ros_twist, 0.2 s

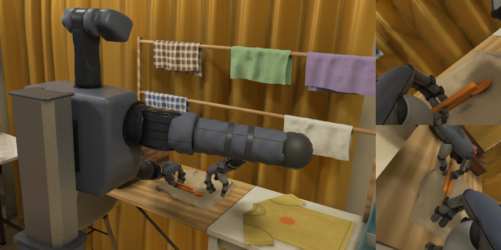R 422 -252 83, 14 -4 -99, 25 97 0, 31, tips 15 24 124, 24 70 125, 6 70 125, -10 40 66, -21 39 59. L 467 -68 50, 50 -8 -86, -85 15 -50, 6, tips 15 -37 123, 24 -58 124, 6 -58 124, -10 -42 56, -22 -41 51. Base. Camera -715 -689 680, 86 43 -28, 46 -89 4

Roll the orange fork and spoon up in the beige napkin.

right_twist: {linear: {x: 0.000, y: 0.000, z: 0.000}, angular: {x: 0.00, y: 0.00, z: 0.00}}
right_gripper: {position: 0.031}
right_thumb: {thumb_x: 0.000, thumb_y: 0.000, thumb_z: 0.000}
right_index: {index_x: 0.000, index_y: 0.000, index_z: 0.000}
right_middle: {middle_x: 0.000, middle_y: 0.000, middle_z: 0.000}
right_ring: {ring_x: 0.000, ring_y: 0.000, ring_z: 0.000}
right_little: {little_x: 0.000, little_y: 0.000, little_z: 0.000}
left_twist: {linear: {x: 0.046, y: -0.072, z: -0.027}, angular: {x: -0.06, y: -0.28, z: 0.00}}
left_gripper: {position: 0.000}
left_thumb: {thumb_x: 0.000, thumb_y: 0.000, thumb_z: 0.000}
left_index: {index_x: 0.000, index_y: 0.000, index_z: 0.000}
left_middle: {middle_x: 0.000, middle_y: 0.000, middle_z: 0.000}
left_ring: {ring_x: 0.000, ring_y: 0.000, ring_z: 0.000}
left_little: {little_x: 0.000, little_y: 0.000, little_z: 0.000}
cmd_vel: {linear: {x: 0.000, y: 0.000}, angular: {z: 0.00}}
